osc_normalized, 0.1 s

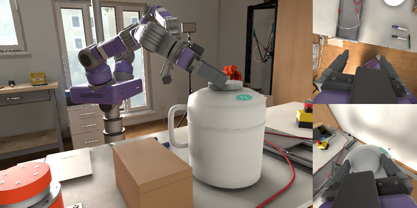R 688 -525 1067, 84 3 -54, 3 -100 0, 94. L 477 -95 1081, 24 -24 -94, -70 -71 0, 94. Camera 710 -1112 1134, -33 92 -22, 94 33 -5

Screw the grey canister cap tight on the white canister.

[0.022, -0.001, -0.008, 0.000, 0.000, 0.071, -1.00, 0.000, 0.000, 0.000, 0.000, 0.000, 0.000, -1.00]
